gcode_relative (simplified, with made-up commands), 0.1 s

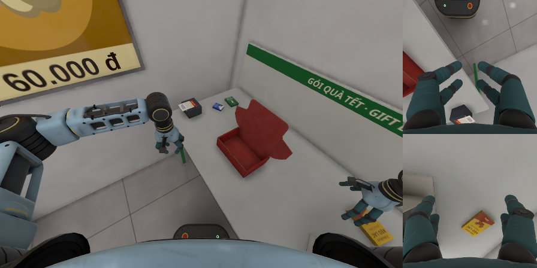R 235 -556 157, 0 1 -100, 87 -49 -1, 112, tips 19 -66 131, 19 66 131, -19 66 131, -19 -66 131. L 429 123 228, 1 0 -100, -1 100 0, 25, tips 19 21 131, 19 -21 131, -19 -21 131, -19 21 131. Base. Head 0 52. Camera 127 -2 709, 61 0 -79, 0 -100 0

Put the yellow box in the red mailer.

T1 G91 G1 X-10.1 Y-24.4 Z-6.6 A0.0 B0.0 C-6.6 S111.7
T2 G91 G1 X0.0 Y0.0 Z0.0 A0.0 B0.0 C0.0 S25.6
